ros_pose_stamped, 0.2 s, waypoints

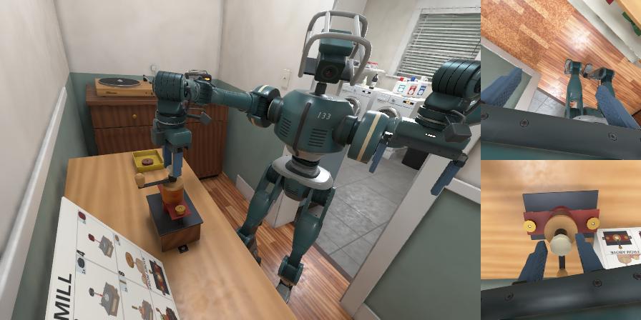R 583 -179 216, 0 -1 -100, 24 97 -1, 43. L 357 312 316, 0 0 -100, 0 -100 0, 110. Base. Camera 912 220 529, -76 -45 -47, -56 82 13
right_pose: {position: {x: 0.5833, y: -0.1790, z: 0.2159}, orientation: {x: -0.119, y: -0.993, z: 0.003, w: 0.001}}
right_gripper: {position: 0.0426}
left_pose: {position: {x: 0.3569, y: 0.3120, z: 0.3161}, orientation: {x: 1.000, y: 0.000, z: 0.000, w: 0.000}}
left_gripper: {position: 0.1100}
base: {forward: 0.0000, left: 0.0000, turn_left: 0.000}

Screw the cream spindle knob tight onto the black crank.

right_pose: {position: {x: 0.5834, y: -0.1793, z: 0.2162}, orientation: {x: -0.075, y: -0.997, z: 0.003, w: 0.003}}
right_gripper: {position: 0.0176}
left_pose: {position: {x: 0.3568, y: 0.3123, z: 0.3154}, orientation: {x: 1.000, y: 0.000, z: 0.000, w: 0.000}}
base: {forward: 0.0002, left: 0.0005, turn_left: 0.000}
